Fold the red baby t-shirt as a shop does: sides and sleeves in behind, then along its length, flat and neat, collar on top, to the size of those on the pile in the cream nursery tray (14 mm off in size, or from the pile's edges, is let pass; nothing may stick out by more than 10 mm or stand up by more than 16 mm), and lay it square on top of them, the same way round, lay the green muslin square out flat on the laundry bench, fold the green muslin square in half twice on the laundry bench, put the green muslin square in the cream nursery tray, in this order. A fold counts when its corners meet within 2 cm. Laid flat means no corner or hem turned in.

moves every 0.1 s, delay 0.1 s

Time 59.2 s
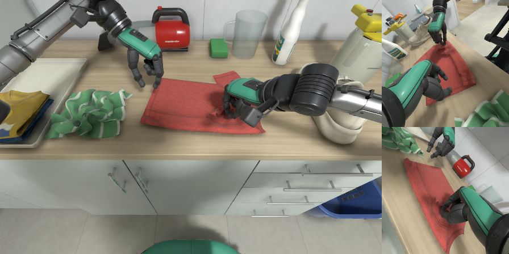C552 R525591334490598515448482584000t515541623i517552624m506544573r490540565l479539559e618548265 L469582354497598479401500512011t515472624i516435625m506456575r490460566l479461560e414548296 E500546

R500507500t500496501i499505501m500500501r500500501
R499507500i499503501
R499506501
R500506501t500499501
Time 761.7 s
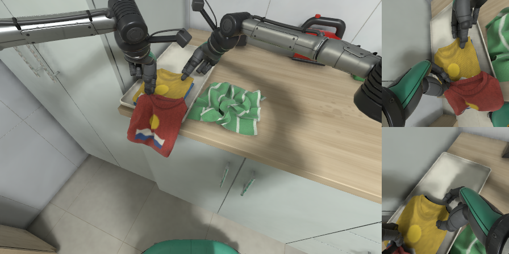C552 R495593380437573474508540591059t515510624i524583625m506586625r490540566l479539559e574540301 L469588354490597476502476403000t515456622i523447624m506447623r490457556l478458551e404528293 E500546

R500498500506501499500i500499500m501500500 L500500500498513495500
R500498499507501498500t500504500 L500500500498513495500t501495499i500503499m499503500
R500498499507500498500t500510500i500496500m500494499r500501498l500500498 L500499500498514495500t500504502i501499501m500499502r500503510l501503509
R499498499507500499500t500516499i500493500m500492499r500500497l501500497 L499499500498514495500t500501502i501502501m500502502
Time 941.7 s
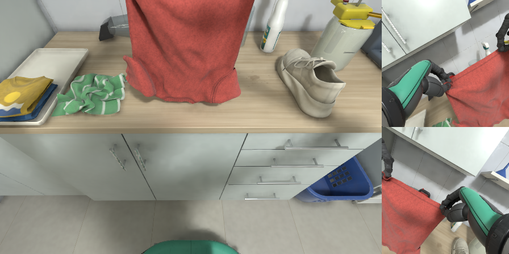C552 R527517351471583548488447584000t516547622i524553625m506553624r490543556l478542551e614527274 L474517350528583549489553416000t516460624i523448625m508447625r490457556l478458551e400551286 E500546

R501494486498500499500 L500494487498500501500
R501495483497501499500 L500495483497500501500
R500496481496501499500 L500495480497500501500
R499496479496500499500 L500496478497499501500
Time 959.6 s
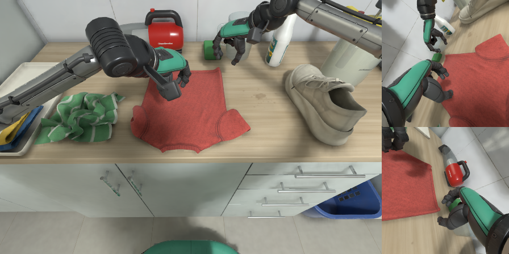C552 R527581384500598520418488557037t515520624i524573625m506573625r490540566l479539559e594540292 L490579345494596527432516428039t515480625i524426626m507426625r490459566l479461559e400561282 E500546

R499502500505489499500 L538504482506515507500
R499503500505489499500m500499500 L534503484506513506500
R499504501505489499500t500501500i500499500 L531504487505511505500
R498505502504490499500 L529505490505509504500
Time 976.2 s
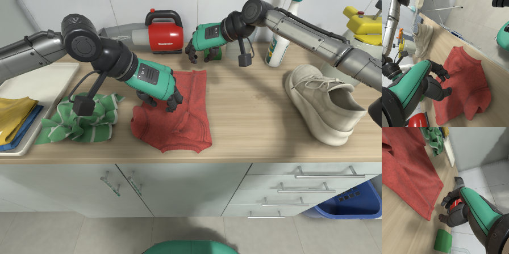C552 R509583386493587549400491502021t515529625i524565625m506565625r490540566l478539560e585546297 L478583337496592539401492510023t515472624i524434625m506434625r490460566l479461559e388544276 E500546

R529492474499501495500t500501500i500499500 L457493530501498495500
R528493474499502495500 L459493530502498495500
R524494474499502496500 L464495529502498495500
R519495475499501496500i500499500m500499500 L469497527502498495500t500501500i500499500m500499500
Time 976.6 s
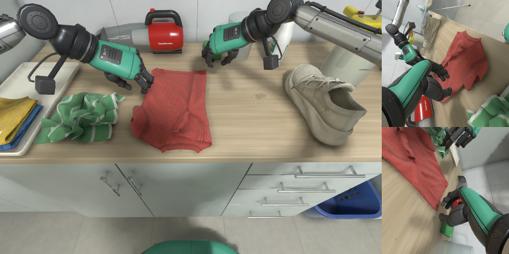C552 R521579375500587549400498504018t515530625i524564625m506564625r490540566l478539560e599542289 L460579349503591541400500507025t515473624i524433625m506433625r490460566l479461559e383543270 E500546

R512497478500501497500 L479499524501498495500
R506499479t500501500 L487500522501498496500
R502500478i500499500m500499500 L493501521501498497500
R499500475500500502500i500499500 L497501521501498498500
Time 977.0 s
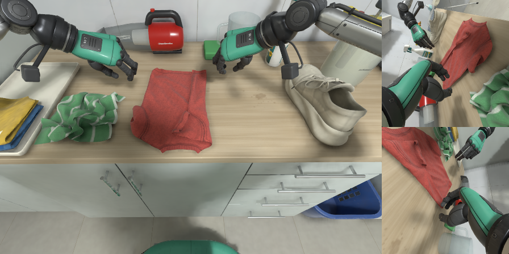C552 R527578365504587549400502506018t515530625i524563625m506563625r490540566l478539560e607540282 L450578360509590543400508504026t515474624i524432625m506432625r490460566l479461559e384544270 E500546

R496501473500500503500t500501500m500499500 L499502523
R494501472500500503500e512497486 L501503524500499499500e513501516
R493501472500500503500t500501500i500499500m500499500 L503505523500498498500
R492502472500500503500i500499500 L503505523
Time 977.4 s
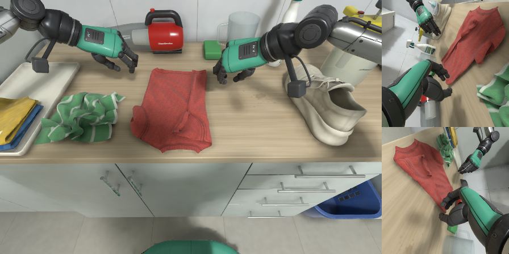C552 R526578354502587550400498506015t515532625i524562625m506562625r490540566l478539560e612540276 L449580370511590543401510503027t515474624i524432625m506432626r490460566l479461559e389546277 E500546

R492503472500500502500t500505498i500498499m500498499r500500499l501500499 L504505521501499499500
R492503474500500502500t500501500i500499500m500499500r500499500l501500500 L505504520501499499500t500501500i500499500m500499500
R492503477500500502500r500499500 L506505518500498499500
R493503481500500502500r500500501 L506504515
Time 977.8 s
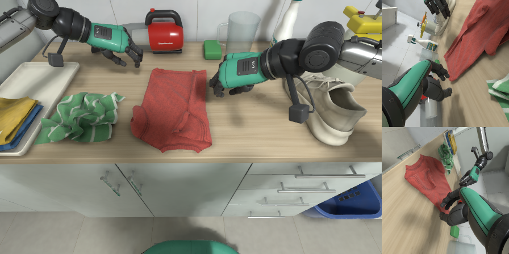C552 R522580342499586550400495506011t515535624i524560625m506561625r490540566l479539559e616540270 L451582380512589544401513501027t515474624i524432625m506432626r490460566l479461559e395547284 E500546

R495501489 L503502508501499499500
R498500496
hold
hold
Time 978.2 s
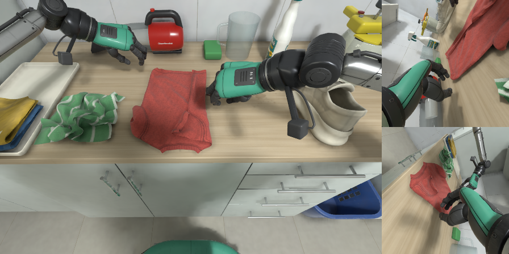C552 R520580336497586550400493507012t515533624i524561625m506561625r490540567l479539560e617541269 L453583384512589544401514499028t514475624i524431625m506431626r490460566l479461559e399548286 E500546

R495503498500501501500 L504501501
R489506496501503502500t500501500m500499500 L507503503t501501500
R485508495501505503500 L509504504
R482509494501506504500 L509504504i500499500m500499500
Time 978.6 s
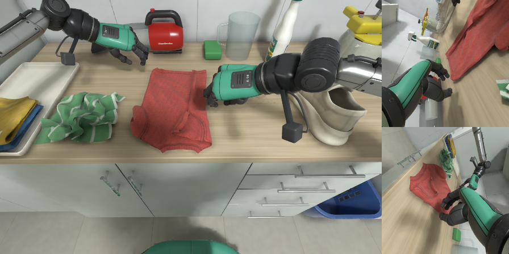C552 R518582336497586551401492509012t515533625i524561625m506561625r490540567l479539560e616542270 L454584384512589544401514499028t515475624i524431625m506431626r490460566l479461559e400548287 E500546

R482510494501507504500 L510505504499500501500
R482510494501507504500t500501500 L511505504t500501500
R484510495501507505500i500499500 L511506504
R486510496501508505500e492513505 L511506504t500502500i500499500m500499500
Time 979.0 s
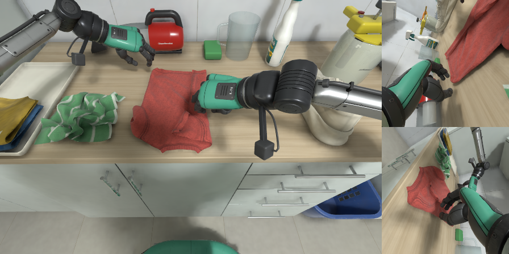C552 R510586333497585552403486519011t515534624i524561625m506560625r490540567l479539560e613547273 L458586386512589543401513499030t515476624i524431625m506430626r490460566l479461559e404549290 E500546

R488510497501507504500 L510507503t500501500
R491510498501505503500 L509507503500501500500t500501500i500499500
R493510499501503502500 L507508502
R495508500 L506507501
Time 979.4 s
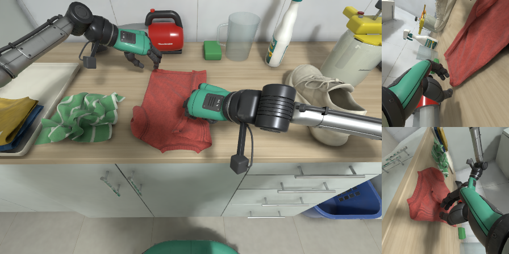C552 R505591332497585553406479528010t515535624i524560625m506560625r490540567l479539560e610553275 L463590388512590543401513500032t515477624i524430625m506429626r490460566l479461559e407550292 E500546

R496507499 L504508500
R497506499 L503508500
R499506500500500501500 L503508500e501500501
R500507500500500502500 L503507500
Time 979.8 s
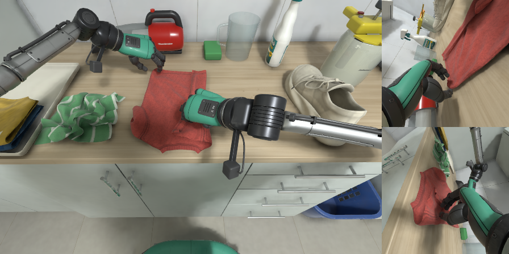C552 R503594332497584554407479529010t515535624i524560625m506560625r490540567l479539560e608556275 L465593388512590543401513500033t515477624i524429625m506429626r490460566l479461559e409552292 E500546

R501507500501500502500 L502507500
R501506499501500502500 L502507499
R500504499 L502507499
Rt500497500i500502500m500502500 L501506500
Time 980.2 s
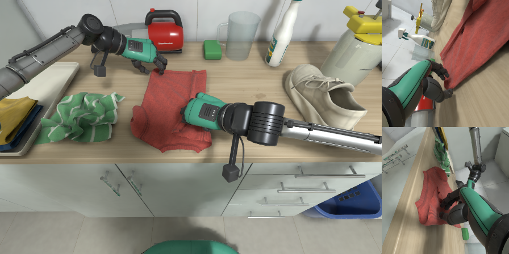C552 R503597332495584554407476529010t515535624i524560625m506560625r490540567l479539560e609558273 L466596388512590543401513500033t515477624i524429625m506429626r490460566l479461559e409552292 E500546

R498500501499499498500t500496500i500504500m500504500 L500505500
R496499502498498495500t500497500i500502500m500502500 L500504500
R495499501498498494500t500493500i500506500m500506500
R494500501499498495500t500497500i500502500m500502500
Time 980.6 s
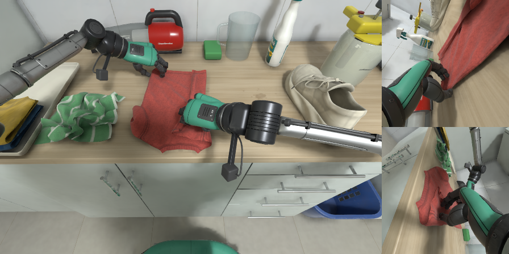C552 R502598333497585553406479528016t515532624i524562625m506563625r490540567l479539560e607557275 L466599388512590543401513500033t515477624i524429625m506429626r490460566l479461559e410553292 E500546

R495500501499499496500t500493500i500507500m500507500
R495500501499499497500t500498500i500502500m500502500 Lt500501501
R495499501499499498500t500493500i500507500m500507500 L500501500
R495499502500500498500t500498500i500501500m500501500
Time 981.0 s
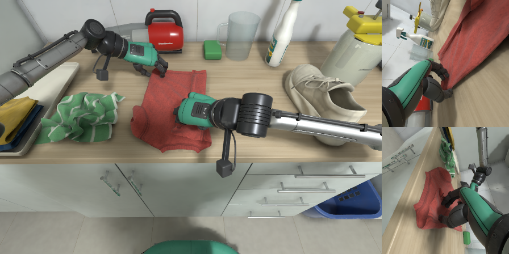C552 R500598333501586552405485526027t515526624i524568625m506568625r490540567l479539560e604557279 L466599388512590543401513500032t515477624i524429625m506429626r490460566l479461559e410553292 E500546

R495500502500500498500t500494500i500506500m500506500 Lt501501500
R495500501499500498500t500498500i500502500m500501500
R495500501499500498500t500493500i500507500m500507500
R495500502500500498500t501498500i500502500m500501500 Lt501502500
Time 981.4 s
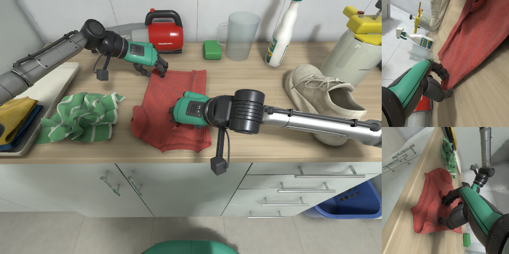C552 R498598333504586551404489526037t514521624i524573625m506573625r490540567l479539560e602557282 L466599388512590543401513500032t515477624i524429625m506429626r490460566l479461559e410553292 E500546

R495500502500500498500t501494500i500506500m500507500
R496499502t500499500i500502500m500501500
R495499501499500499500t500493500i500507500m500507500
R495500501t500498500i500502500m500501500 Lt501502501
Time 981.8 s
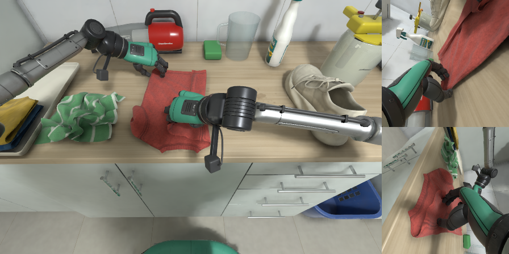C552 R496598334506586551404491526046t515516624i524577625m506578625r490540567l479539560e599557284 L466599388512590543401513500033t515477624i524429625m506429626r490460566l479461559e410553292 E500546

R496501501500500499500t500493500i500507500m500506500
R496500502500500499500t500498500i500502500m500501500
R495500502500500499500t500493500i500506500m500507500e494496506
R496500501500500499500t500490500i500510500m500511500e495496505 Lt502502500
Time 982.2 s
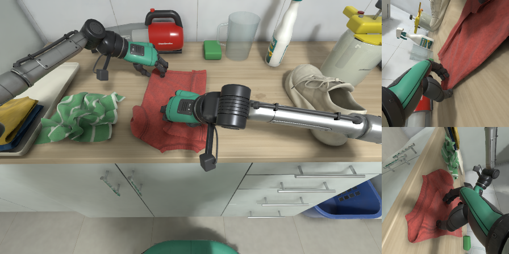C552 R494598335507586550404493526057t515511625i524583625m507582625r490540567l479539560e597557286 L466599388512590543401513500033t515477625i524429625m506429626r490460566l479461559e410553292 E500546

R497500501t500485500i500515500m500516500
Rt500488500i500512500
L500502500499500500500
hold
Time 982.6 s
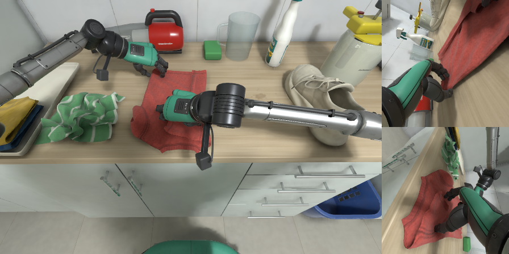C552 R493598335508586550404494526085t515497625i524597626m507597626r490540567l479539560e595556287 L466599388512590543401513500033t515477624i524429625m506429626r490460566l479461559e410553292 E500546

Rm500501500
hold
R500498500 Lt501499500i500501500m500501499
R500493500 L500501500500500499500t501493499i499503500m500504499r500500499
R499488500501500501500 L501501500500500498500t502485497i499507499m500508498r500500497l500500498
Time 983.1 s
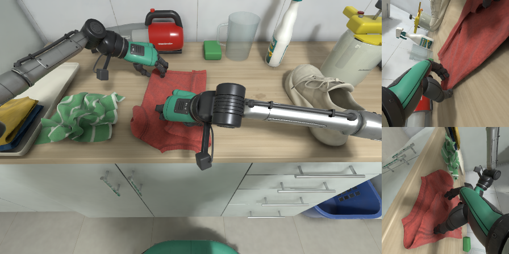C552 R493598335508586550404494526089t515495625i524599626m507599626r490540567l479539560e595556287 L466599388512590542401513500033t515477624i524430625m506430625r490460566l479461559e410553293 E500546

R498487500 L502501500500500498500t502479495i499510498m499510497
R497489500501499501500 L503500500500500498500t502482495i499510498m499509497r500500497l501500497
R494492500501499500500t500504501i500498501m500498500r500500499 L502499500500500498500t500494499i500505499m500504499r500500497
R490495500501499500500t500501500i500498500 L502500500500500498500t499505502i500499500m500500501l501499497
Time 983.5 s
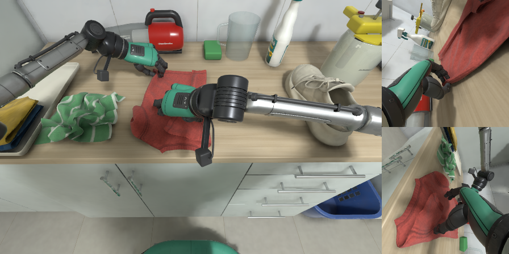C552 R492593335507586551404492525089t515495625i524599626m507599626r490540567l479539560e596554288 L467599388514589542401515500004t517458620i523439624m506440622r490460563l479461557e411554292 E500546

R486496500501499500500t500502500i500499500m500499500 L502500500500500497500t499505503i500499501m500500502r500500497
R482497500501498500500t500508501i500497500m500496500r500500498l500500498 L502500500500500497500r500500497l500500498
R478497500501498500500t500502500i500498500r500500501l500499500 L501499500500500497500i500502500m500502500l500500498
R476498500500498500500t500502500i500497500m500495500r500500501 L502499500500500497500t500497500i500503500m500503500r500499497l500500498
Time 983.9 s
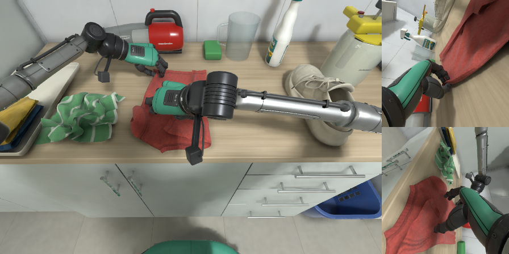C552 R486591335506585552403492523084t515498625i524597626m507597626r490540565l479539559e591555291 L468599388517589542402519500007t516462622i523439624m506441624r491460560l479460554e411555292 E500546

R476498500500498500500t500499499i500497500m500496500l500500501 L502500499t500497499i500503500l500499498
R476498499501497500500t500501499m500495500 L502500499t500497499i500503500m500502500
R477498499501497501500i500497500m500496500 L502499500500500501500t500497499m500502499r499499499l500499499
R480499500501498501500t500503500m500495500 L503499500i500502500
